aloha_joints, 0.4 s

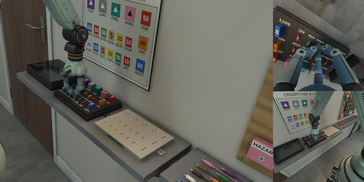R joints 7 24 117 1 32 -82, 414 -52 57, 0 0 -100, 27 96 0, 0, tips 0 -7 148, 5 3 147, -6 3 147. Torso joints 283. Base. Camera -296 -698 552, 80 40 -44, 49 -86 11
[0.119, 0.412, 2.040, 0.020, 0.565, -1.437, 0.00, 0.000, -0.007, 0.148, 0.005, 0.003, 0.147, -0.006, 0.003, 0.147, 0.283, 0.000, 0.000, 0.000]

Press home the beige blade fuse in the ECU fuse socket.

[0.055, 0.404, 2.022, 0.006, 0.591, -1.362, 0.00, 0.000, 0.004, 0.142, -0.007, -0.004, 0.140, 0.007, -0.004, 0.140, 0.284, 0.000, 0.000, 0.000]
